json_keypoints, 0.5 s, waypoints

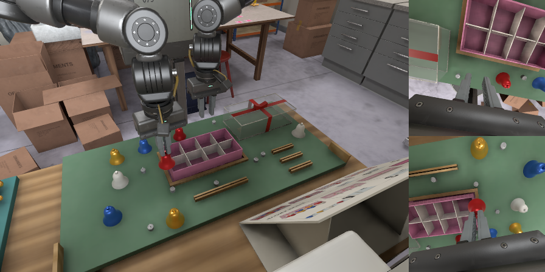R 533 -146 126, 0 0 -100, 11 -99 0, 6. L 398 28 110, 1 -1 -100, 3 -100 1, 24. Base. Camera 963 -211 540, -70 29 -66, 38 93 0
{"right": {"points": [533.3, -145.3, 246.3, 531.7, -133.0, 126.3, 534.6, -158.5, 126.4]}, "left": {"points": [397.7, 28.6, 229.6, 399.0, 5.8, 109.7, 397.7, 49.8, 109.4]}, "base": [0.0, 0.0, 0.000]}

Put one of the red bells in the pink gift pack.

{"right": {"points": [528.8, -109.1, 241.6, 527.5, -99.0, 121.6, 529.8, -118.9, 121.6]}, "left": {"points": [397.7, 27.4, 229.8, 398.6, 5.1, 109.8, 397.3, 49.1, 109.7]}, "base": [-0.1, 0.0, 0.000]}
